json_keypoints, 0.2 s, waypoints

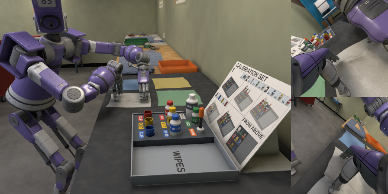R 366 131 25, 0 -1 -100, -34 94 -1, 96, tips 15 -12 123, 21 104 125, 4 106 125, -13 106 122. L 515 169 33, 0 0 -100, -34 94 0, 96, tips 15 12 123, 21 -106 124, 4 -106 125, -12 -107 122. Base. Camera 914 -978 480, -29 89 -36, 95 30 -3
{"right": {"points": [366.0, 131.5, 144.8, 385.7, 76.0, 25.2, 346.1, 185.1, 24.4], "thumb": [15.1, -12.3, 122.9], "index": [20.9, 104.4, 124.7], "middle": [3.7, 106.3, 125.3], "ring": [-12.7, 106.1, 122.0]}, "left": {"points": [515.1, 168.6, 152.6, 495.1, 223.3, 32.7, 534.8, 114.3, 32.5], "thumb": [15.0, 12.3, 122.7], "index": [21.4, -106.0, 124.1], "middle": [3.9, -105.9, 125.4], "ring": [-12.3, -107.3, 121.9]}, "base": [0.0, 0.0, 0.000]}

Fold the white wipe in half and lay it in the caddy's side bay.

{"right": {"points": [366.9, 131.2, 141.8, 386.6, 75.7, 22.2, 347.1, 184.7, 21.4], "thumb": [15.2, -12.2, 123.0], "index": [20.9, 105.2, 124.8], "middle": [3.8, 106.6, 125.3], "ring": [-12.6, 106.3, 122.0]}, "left": {"points": [515.1, 168.6, 146.6, 495.0, 223.3, 26.8, 534.8, 114.3, 26.5], "thumb": [15.0, 12.6, 123.4], "index": [21.3, -105.2, 124.4], "middle": [4.0, -106.1, 125.4], "ring": [-12.3, -107.2, 121.9]}, "base": [0.0, 0.1, 0.000]}
